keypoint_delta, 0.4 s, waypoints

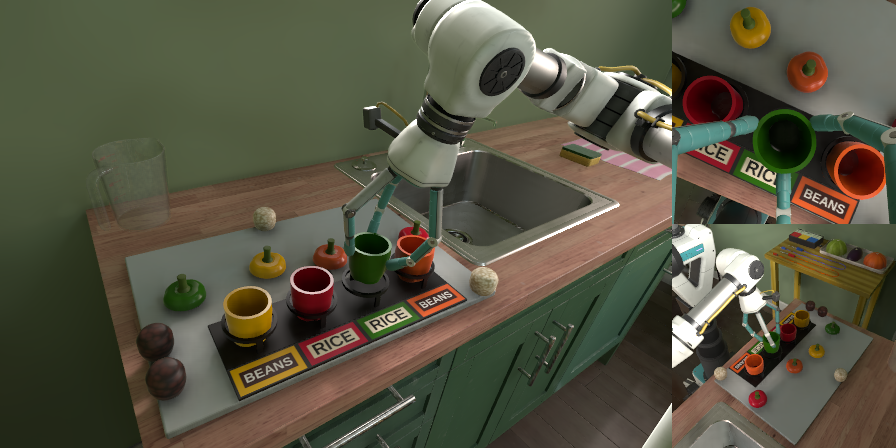R 74 336 480, -26 95 18, 88 15 44, 58, tips 0 -34 199, 30 17 200, -32 18 200. Camera 444, 3 53 85, 100 -6 0

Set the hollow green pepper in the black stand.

R499526501514503507488499493t500506499i490494498m510496498
